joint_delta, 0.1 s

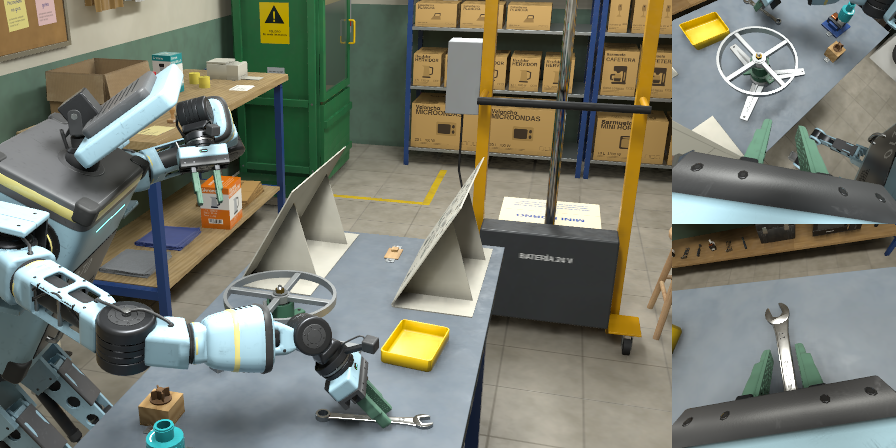R joints 106 35 -84 60 -119 48 33, 776 -316 17, 65 1 -76, 2 -100 0, 32. L joints 121 50 -52 136 -75 84 26, 360 112 269, 25 -52 -82, -90 -43 0, 34. Torso joints 385. Base. Camera 816 -1514 847, -10 93 -36, 99 10 0

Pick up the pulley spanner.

R500500500500500500500475 B500500500
